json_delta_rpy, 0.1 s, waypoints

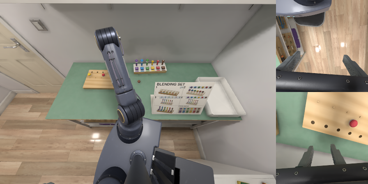R 404 -679 974, 14 -19 -97, 80 60 0, 43. L 279 208 1109, 0 0 -100, 0 100 0, 110. Base. Head -75 60. Camera -11 -66 1588, 13 -48 -87, -97 -26 0

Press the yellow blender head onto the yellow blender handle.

{"right": {"position": {"x": 48.9, "y": 27.1, "z": -2.4}, "rotation": {"roll": -0.8, "pitch": -0.6, "yaw": 3.3}}, "left": {"position": {"x": -0.8, "y": 0.8, "z": 0.0}, "rotation": {"roll": -0.1, "pitch": 0.0, "yaw": 0.0}}, "base": {"forward": 0.1, "left": 0.0, "turn_left": 0.0}}
